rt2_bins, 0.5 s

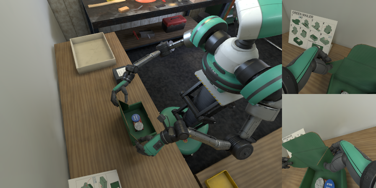R 616 -89 178, 12 87 -47, 99 -15 -1, 32, tips 14 23 124, 21 69 126, 4 69 126, -12 70 122, -27 70 109. L 607 149 184, 42 -56 -72, -80 -60 0, 0, tips 14 -39 124, 20 -50 125, 4 -52 125, -12 -54 122, -27 -49 110. Base. Camera 681 318 867, -24 -51 -83, -92 38 3

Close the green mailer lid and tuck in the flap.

0 134 144 124 128 128 128 207 129 134 127 128 122 127 128 128 128 128 128 128 128 126 128 113 111 129 127 125 194 254 128 128 128 128 128 128 128 128 128 128 128 128 128 128 128 128 128 128
